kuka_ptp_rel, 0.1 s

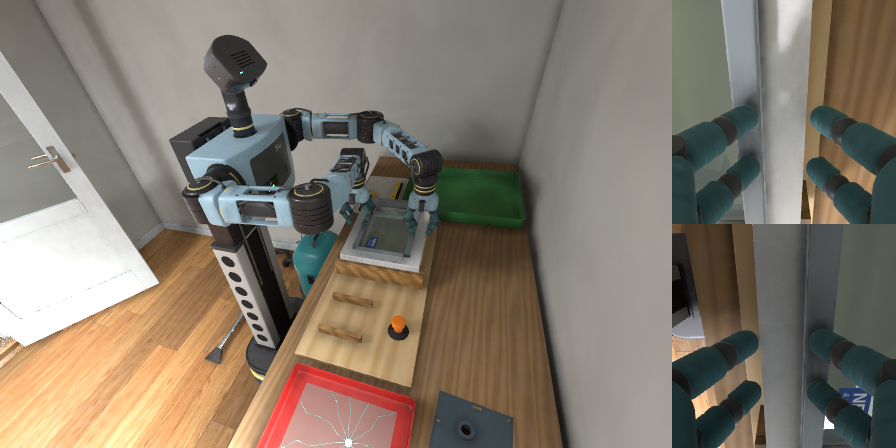R joints 92 4 -97 100 91 -83 96, 349 77 120, 1 0 -100, 100 -1 1, 30, tips 19 -23 131, 19 23 131, -19 23 131, -19 -23 131. L joints 86 18 -90 68 -93 88 50, 556 75 120, 0 0 -100, 100 -1 0, 31, tips 19 23 131, 19 -23 131, -19 -24 131, -19 23 131. Torso joints 732. Base. Camera 623 -715 756, -33 72 -61, 94 33 -11

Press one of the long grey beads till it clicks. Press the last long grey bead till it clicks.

R: PTP_REL {A1 -0.32, A2 -0.11, A3 -0.25, A4 -0.35, A5 -0.16, A6 0.16, A7 -0.21}
R: GRIP(29.7)
L: PTP_REL {A1 -0.32, A2 -0.23, A3 -0.13, A4 -0.63, A5 -0.13, A6 -0.32, A7 -0.38}
L: GRIP(30.3)
